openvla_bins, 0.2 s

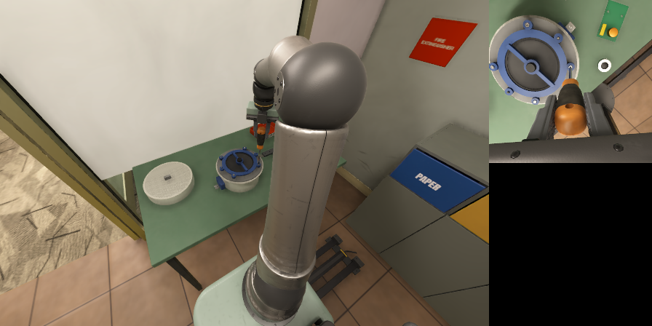R 65 -112 691, 0 68 73, 98 13 -12, 31. Base. Camera 723, 0 -68 -73

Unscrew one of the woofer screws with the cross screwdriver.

128 128 128 128 67 63 49 128 128 128
